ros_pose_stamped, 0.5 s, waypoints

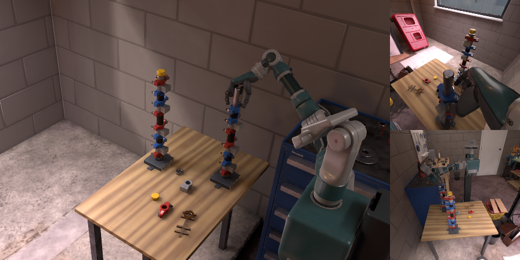R 553 -448 387, -14 47 -87, 95 30 1, 32, tips 15 14 125, 14 78 125, 7 44 66, -10 41 59, -21 40 53. Base. Camera -70 888 1248, 42 -71 -57, -83 -55 6
pose: {position: {x: 0.5528, y: -0.4479, z: 0.3872}, orientation: {x: -0.570, y: -0.781, z: -0.154, w: 0.204}}
gripper: {position: 0.0318}
thumb: {thumb_x: 0.0150, thumb_y: 0.0141, thumb_z: 0.1245}
index: {index_x: 0.0145, index_y: 0.0781, index_z: 0.1255}
middle: {middle_x: 0.0067, middle_y: 0.0437, middle_z: 0.0661}
ring: {ring_x: -0.0102, ring_y: 0.0410, ring_z: 0.0587}
little: {little_x: -0.0214, little_y: 0.0397, little_z: 0.0527}
base: {forward: 0.0000, left: 0.0000, turn_left: 0.000}

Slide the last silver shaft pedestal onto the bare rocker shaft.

pose: {position: {x: 0.5978, y: -0.4726, z: 0.4489}, orientation: {x: -0.689, y: -0.685, z: -0.174, w: 0.162}}
gripper: {position: 0.0495}
thumb: {thumb_x: 0.0150, thumb_y: 0.0035, thumb_z: 0.1245}
index: {index_x: 0.0145, index_y: 0.0911, index_z: 0.1255}
middle: {middle_x: 0.0057, middle_y: 0.0438, middle_z: 0.0740}
ring: {ring_x: -0.0103, ring_y: 0.0403, ring_z: 0.0658}
little: {little_x: -0.0208, little_y: 0.0394, little_z: 0.0597}
base: {forward: 0.0002, left: 0.0000, turn_left: 0.000}
